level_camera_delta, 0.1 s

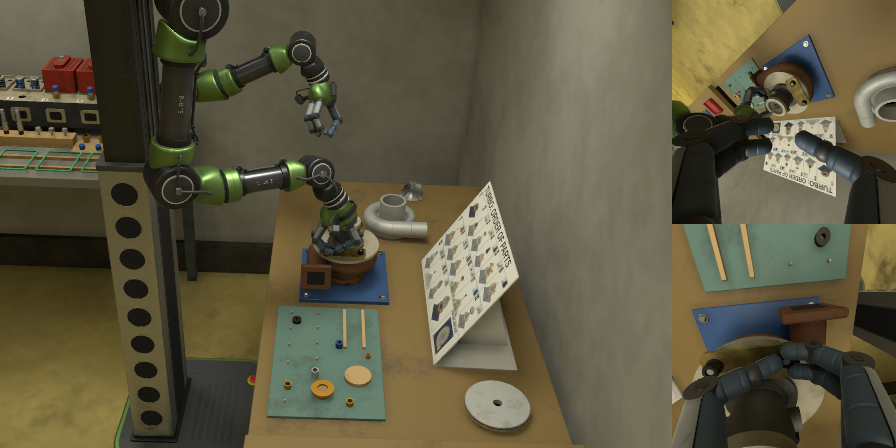R 37 1068 1570, -9 100 0, -100 -9 0, 0, tips 0 -10 128, 12 6 129, -12 10 130. L 11 862 1808, 12 81 -58, 60 40 69, 21, tips 0 19 129, 12 -18 131, -12 -19 130. Base. Camera 1184, 2 53 85, 100 -4 0

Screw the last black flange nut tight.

R500501500499519499499t500511493i500494496m500489494 L500500500500500500501t500500500i500499500m500500500 B500500500
